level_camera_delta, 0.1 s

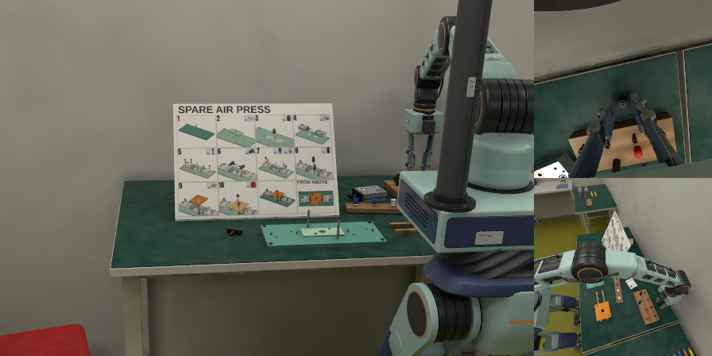R 469 612 1881, 0 100 0, 98 0 20, 30. Base. Camera 649, 1 33 95, 100 -3 0

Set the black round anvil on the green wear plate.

R500504500500500500500 B500500500
